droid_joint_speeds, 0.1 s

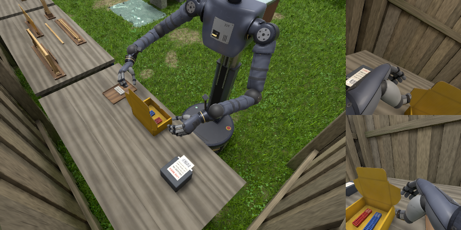R joints 14 48 -16 95 79 -31 13, 602 -273 176, 29 67 -68, 95 -10 31, 41, tips 15 19 124, 21 74 125, 4 74 126, -12 75 122, -28 77 109. L joints 22 18 -14 92 48 -36 46, 664 117 206, 35 -85 -40, -94 -33 -11, 40, tips 15 -20 124, 21 -74 125, 4 -75 126, -12 -75 122, -27 -77 109. Torso joints 813. Base. Camera 1095 489 1005, -46 -40 -79, -66 75 1

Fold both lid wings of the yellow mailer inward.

[0.01, -0.51, 0.32, -0.01, -1.36, -0.21, 1.93, 0.58, 0.000, 0.000, 0.000, 0.000, 0.000, 0.000, 0.000, 0.000, 0.000, 0.000, 0.000, 0.000, 0.000, 0.000, 0.000, 0.35, -0.20, -0.15, -0.46, -0.15, -0.21, 0.07, 0.59, 0.000, 0.000, 0.000, 0.000, 0.000, 0.000, 0.000, 0.000, 0.000, 0.000, 0.000, 0.000, 0.000, 0.000, 0.000, 0.000, 0.000, 0.000, 0.00]
